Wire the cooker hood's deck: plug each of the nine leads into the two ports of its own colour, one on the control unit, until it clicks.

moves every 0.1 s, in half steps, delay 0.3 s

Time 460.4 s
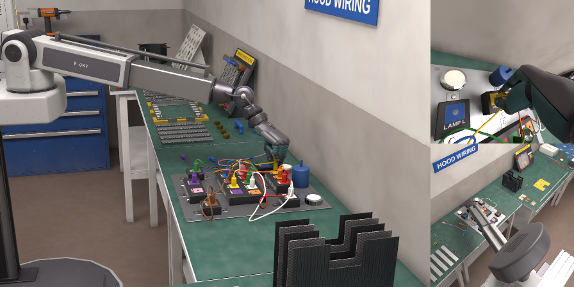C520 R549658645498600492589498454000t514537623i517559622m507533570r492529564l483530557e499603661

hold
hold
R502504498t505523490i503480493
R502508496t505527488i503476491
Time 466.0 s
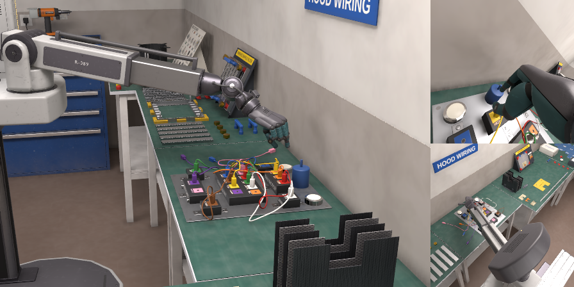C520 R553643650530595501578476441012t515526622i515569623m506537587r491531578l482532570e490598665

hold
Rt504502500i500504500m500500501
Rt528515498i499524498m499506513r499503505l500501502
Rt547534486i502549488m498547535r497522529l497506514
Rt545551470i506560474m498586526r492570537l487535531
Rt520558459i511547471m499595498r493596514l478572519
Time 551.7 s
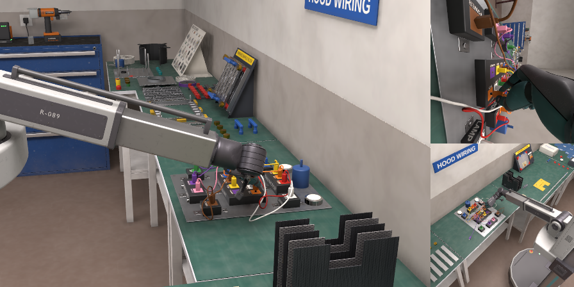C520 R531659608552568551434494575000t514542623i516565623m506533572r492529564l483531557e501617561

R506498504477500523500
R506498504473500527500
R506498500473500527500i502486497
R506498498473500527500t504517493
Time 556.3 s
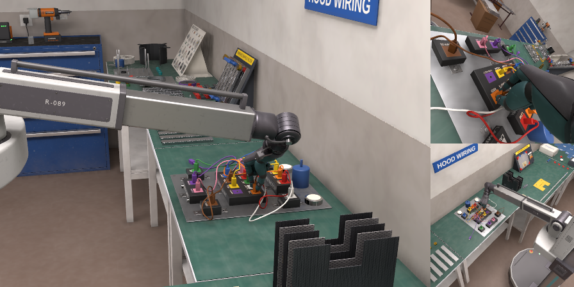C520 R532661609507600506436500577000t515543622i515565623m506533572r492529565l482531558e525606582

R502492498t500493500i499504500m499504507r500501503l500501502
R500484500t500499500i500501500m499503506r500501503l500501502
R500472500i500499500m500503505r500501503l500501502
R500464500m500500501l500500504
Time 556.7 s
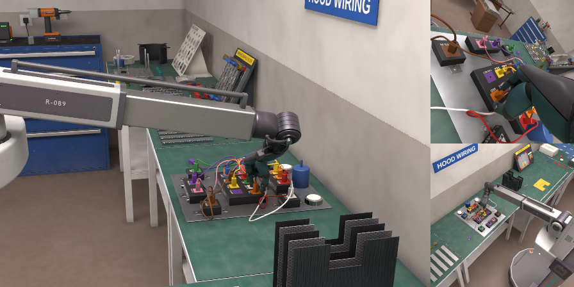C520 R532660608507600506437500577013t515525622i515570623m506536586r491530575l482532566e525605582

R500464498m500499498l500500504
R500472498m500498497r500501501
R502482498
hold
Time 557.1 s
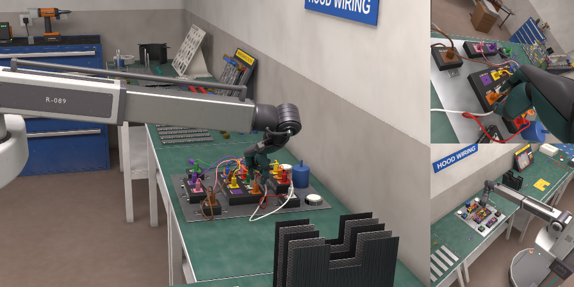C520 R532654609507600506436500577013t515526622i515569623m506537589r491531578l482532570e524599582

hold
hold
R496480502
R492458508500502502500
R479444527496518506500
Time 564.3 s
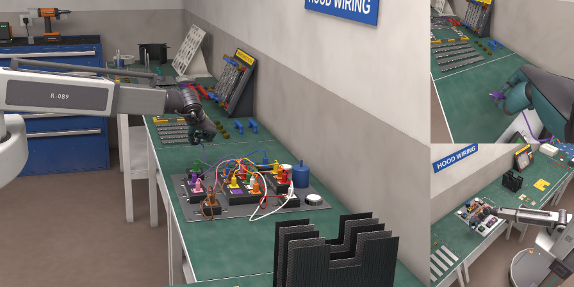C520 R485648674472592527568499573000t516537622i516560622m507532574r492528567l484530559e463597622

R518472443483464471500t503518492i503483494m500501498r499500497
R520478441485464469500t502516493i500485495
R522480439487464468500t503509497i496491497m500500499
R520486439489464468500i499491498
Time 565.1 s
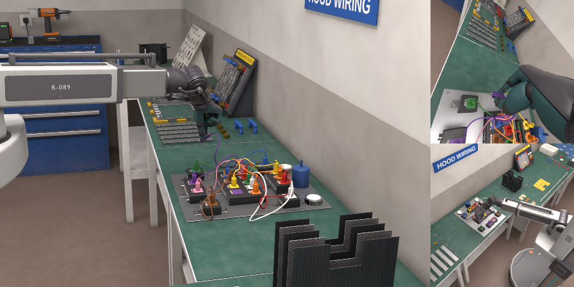C520 R493637650508600498524500597000t517537622i516561622m507532570r492528564l483531556e465584610

R524502437501464466500
R526508437503464466500
R528512439505464466500
R530516439507464466500
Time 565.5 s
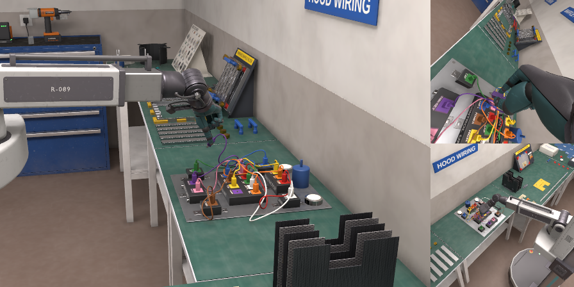C520 R500636636536593503494499600000t518537622i516560622m507532570r492528564l483531556e464585594

R530520441509464468500
R530526441511464468500
R530532443513464469500
R530540445515466471500
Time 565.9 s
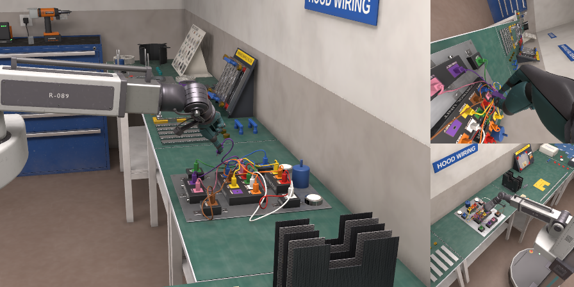C520 R506638623555581519467500595000t518537622i516560622m507532570r492528564l483531556e467592579

R530548449515470475500
R524548461509482486500
R517542473
R511532482
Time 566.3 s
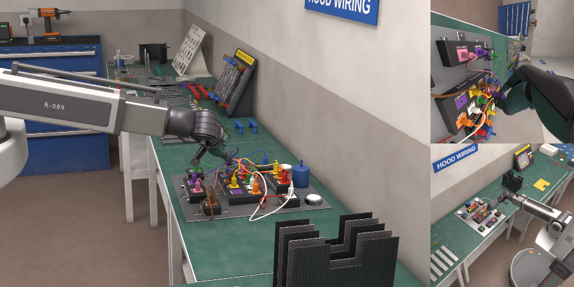C520 R511644614563566540447500585000t518537622i516560622m507532570r492528564l483531556e473601567

R509524486
R506514492
hold
hold
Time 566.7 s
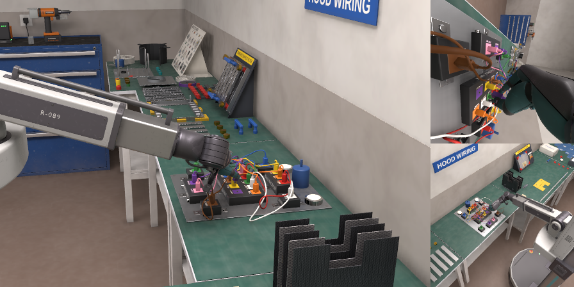C520 R516653607564560548440500580000t517537622i516560622m507532570r492528564l483531556e479612560

R500500500
hold
Rt499509497i501493499
hold
Rt500508497i501494499m500500501
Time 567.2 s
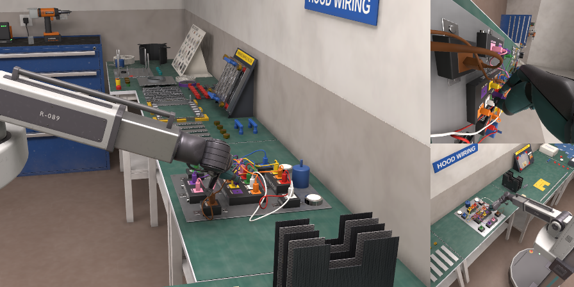C520 R516654606564561548440500580000t517537622i516560622m507532570r492528564l483531556e479613560

Rr500501499l501500502
hold
Rm500500501
R502502500
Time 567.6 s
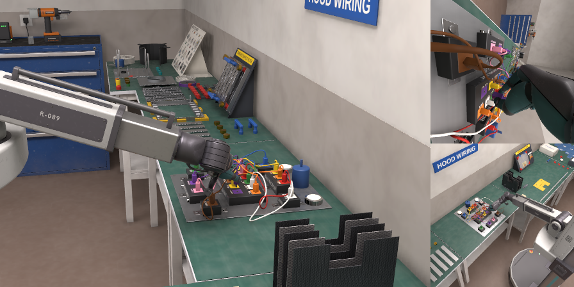C520 R516654606564561548440500580000t516536622i516560622m507532570r492529564l483531556e478613560

R506510506498500502500
R508516512496500506500
R506518512
R504514506
R502510504
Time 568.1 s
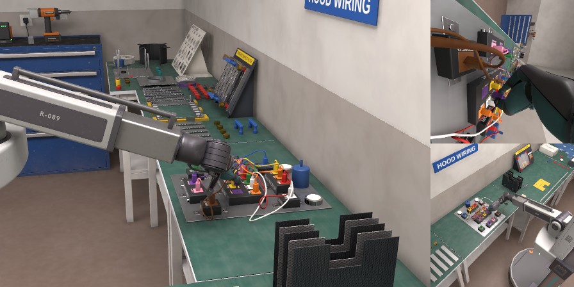C520 R516656607563562547440500580000t516536622i516560622m507532571r492529565l483531557e479613560

R502508506
R500508506i500495499m500500501r500500499l501500502
R500506504
hold
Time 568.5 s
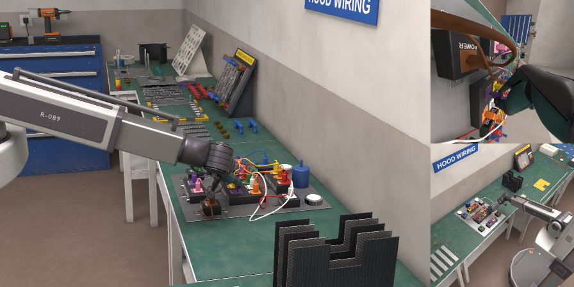C520 R517659609562563547440500580000t516536622i516560622m507532571r492529565l483531557e481616563

R502504498t503509497i501493499
R502504496t503511496i501491498m500500499l500500501
R502504494t504513495i502490497
R502504496t504514495i502488497m500500498r500500498l501500500
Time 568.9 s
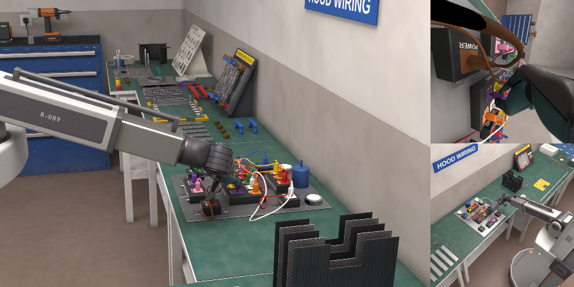C520 R517660610562563547440500580000t515537622i516560622m507532572r492529565l483531558e481616563

R500506498t504515494i502486496
Rt504515494i502484495
R502504500
hold
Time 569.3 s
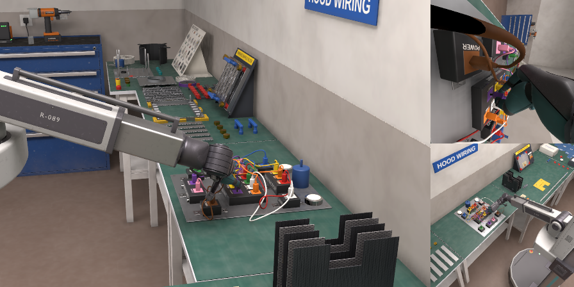C520 R517660609562563547440500580000t516538621i516561622m507532571r492529565l483530557e481617563

hold
R506502502491500514500
R508500504481500527500t504514495i502486496r499500498
R508500504481500527500
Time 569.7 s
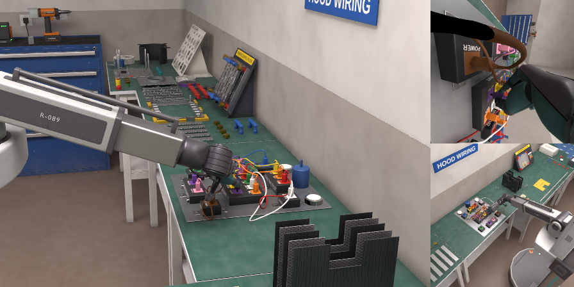C520 R516660609562563547440500580000t516538621i516560622m507532570r493529565l483530557e480617563

R506500502485500521500
R504502500487500519500t505512495i502487496
R504502500489500516500
R504500500489500516500
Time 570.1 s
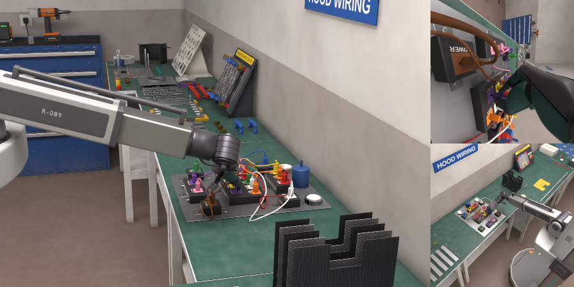C520 R517660610550578538440500580000t516538622i516561622m507532570r492529564l483530557e487611567

R504500498489500518500i502488497
R504500498489500518500t502512495
R504502498487500517500
R504502500487500517500
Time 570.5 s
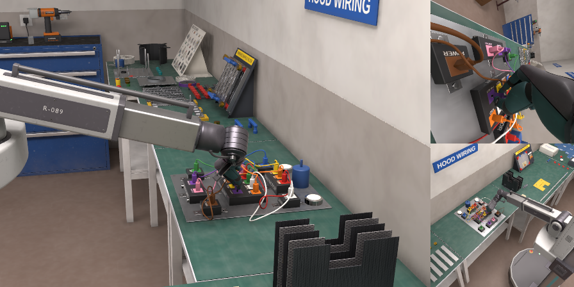C520 R517660609540586531440499580000t518538622i516560622m507532570r492529564l483530557e492608570

R504502500487500519500
R504500502489500518500t500512496
R504500502489500516500
R504502502489500516500t498514495i502486496
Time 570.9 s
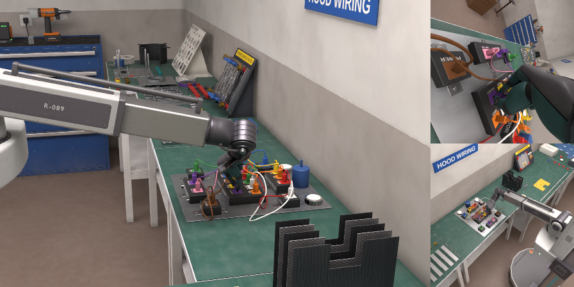C520 R517660609531592524440499580000t519538622i516560622m507532570r492529564l483530557e496607572

R504502502489500516500
R504500502487500517500
R504500502487500519500
R504502502485500521500
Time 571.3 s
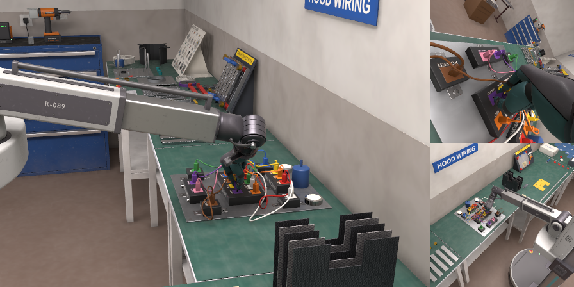C520 R517660610517597515440499580000t516538622i516560622m507532570r492529564l483530557e504605577

R504502500485500521500t502513495i502488496
R502502500494500510500t502514495i502486496
R500502498504500496500
R498502496506500492500
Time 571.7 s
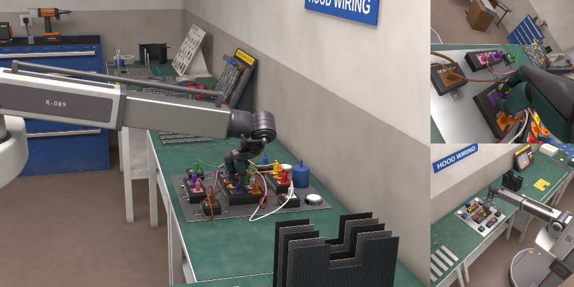C520 R517660610505600505440499580000t514538622i516560622m507532570r492529564l483530557e509605581

hold
hold
hold
R502504500t504520491i504479493l500500501
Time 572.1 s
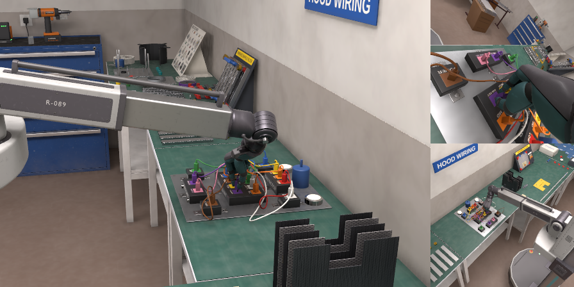C520 R517660610506600506440499580000t514538622i516561622m507532570r492529564l483530557e510605581

R502508500t504523489i504476491
R500510498t504524489i503476491
R498510496i501476491l501501500
R502510498
R504510498
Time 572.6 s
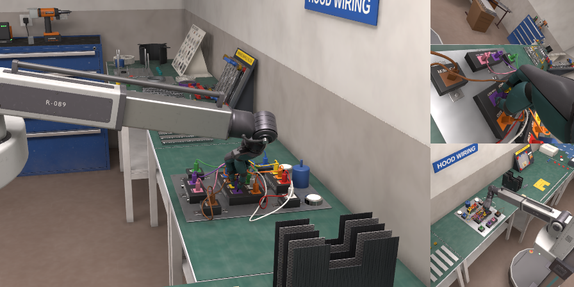C520 R518660610506600506440499580000t513539621i520560622m507532570r492529564l482530557e510605581

hold
hold
hold
R504512502t508528486i505472488
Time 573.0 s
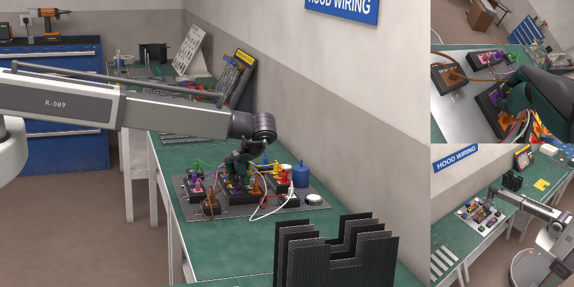C520 R517661609506600506440499580000t511539621i516560622m507532570r492529564l483531556e510606581

R502514502t508529485i506471487
R500516500i506470487
R500516498
R502516498
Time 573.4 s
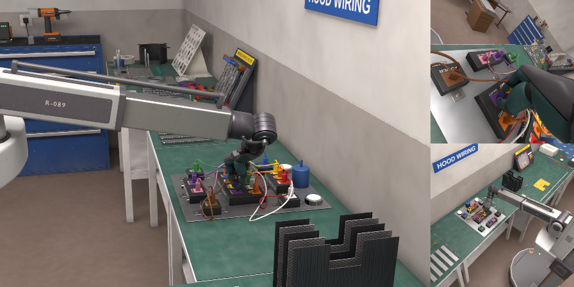C520 R517661609506600506440499580000t511539621i516560622m507532570r492529564l483531556e510606581

R504518498
R506518500
hold
R504510502
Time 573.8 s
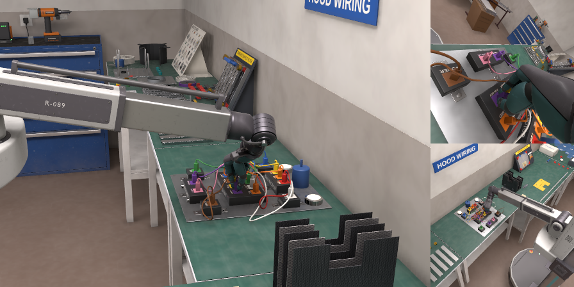C520 R517662609506600506440499580000t510539621i516560622m507532569r492529564l483531556e509606581

hold
hold
R502508500t508525487i505474489m500500502r500500501l500500502
R502506500t506511495i502487496m500502505r500500503l501500506
R502504500t505494500i500503501m500503513r500501510l500501508
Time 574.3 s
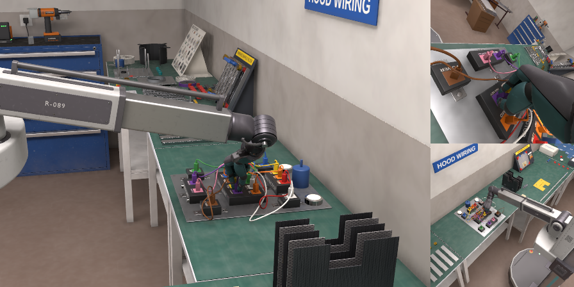C520 R517662609506600506440499580000t510539621i516560622m507532569r492529564l483531556e510607581

R502500500t505488501i499509501m500502510r500501507l500500507
Rt505487501i499510501m499503510r499501505
R502498498t502491501i499508501m499504511r499501504l500501503
R502492500t500497500i500503500m499504512l500501502
R502484500t499500500i499500500m499504509r500501503l500501502
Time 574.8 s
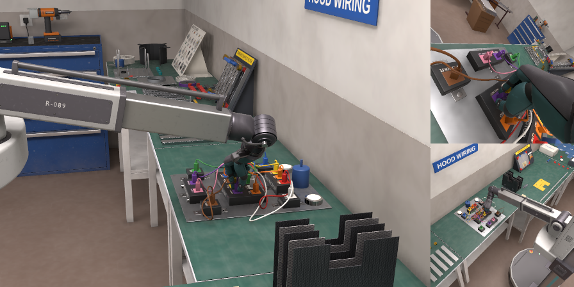C520 R517662609506600506440499580004t515531622i516565623m507534579r492530572l482531564e510606581

R500474500i500499500m500503507r500501503l500501502
R500466500l500500504
R500466500m500499500l500500504
R502470498m500498495
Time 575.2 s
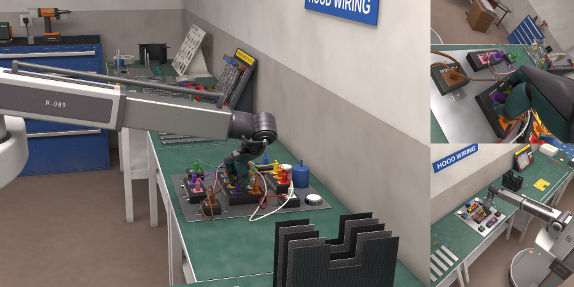C520 R517660609506600506440499580014t515525622i515570623m506537589r491531576l482532566e510605581

R502482498m500498494
hold
Rm500499498
hold
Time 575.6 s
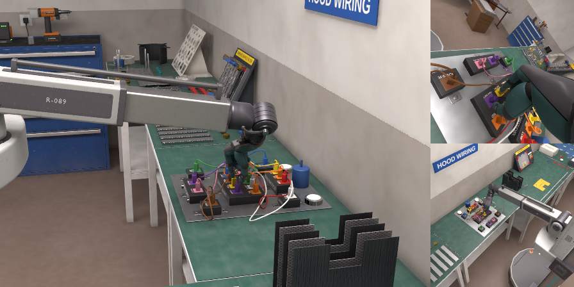C520 R517653609506600506440499580013t515525622i515569623m506538591r491532579l482532570e509599581

hold
R502480498t500498500i500503500
R502458498t500494500i500506500
R506438494500506502500t500491500i500509500
R512424490498514502500t500489500i500510500
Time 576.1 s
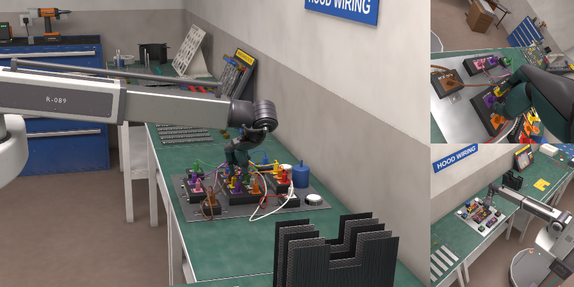C520 R517653609506600506440499580012t515525622i515569623m506536587r491532579l482532570e509598581

R521414481498524504500t500489500i500511500
R529412473498536504500t500489500i500511499
R535426469498544500500t500492500i500508499
R537442467500548496500t500495500i500505499
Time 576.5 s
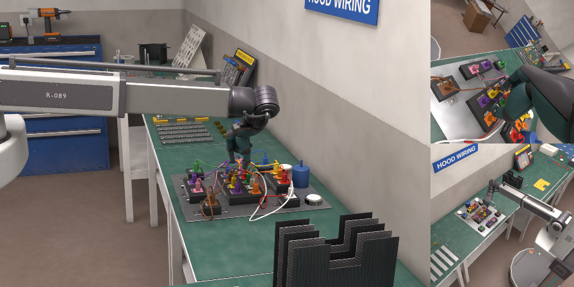C520 R519640608506600505444499583025t515517622i515578623m506536587r491532579l482532570e510588579

R541458462502552498500
R546470458502552502500
R552484456500552508500
R556498454501550514500
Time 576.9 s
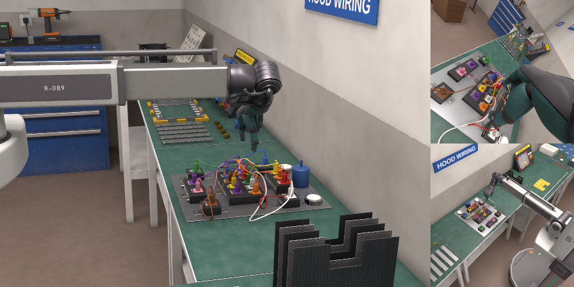C520 R526624602507600502472500596042t515506622i515589622m506536587r491532579l482532570e509573571

R554516454501546520500
R550532458503542520500
R537540469503534514500
R523538479500522506500
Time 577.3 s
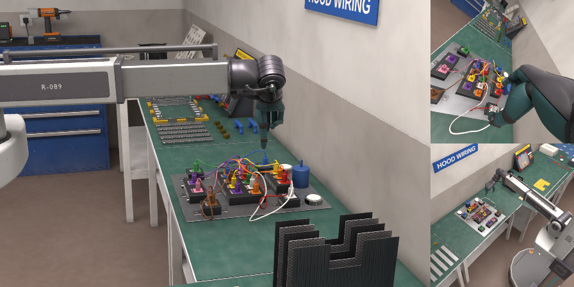C520 R536620593501600501510499599043t515505622i515590622m506536587r491532579l482532570e511570562

R510526490498510502500
hold
hold
hold
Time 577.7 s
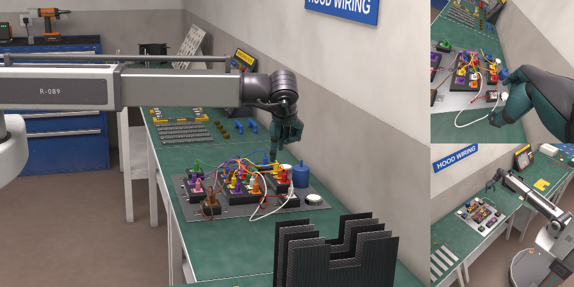C520 R544628586490599504536500593043t515505622i515590622m506536587r491532579l482532570e517578556

hold
hold
hold
hold
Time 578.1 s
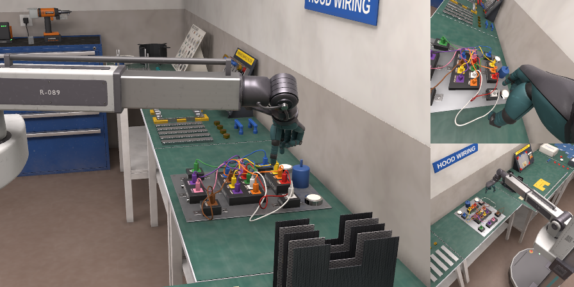C520 R544629586490599503536501593043t515505622i515590622m506536587r491532579l482532570e517578556

hold
hold
hold
hold
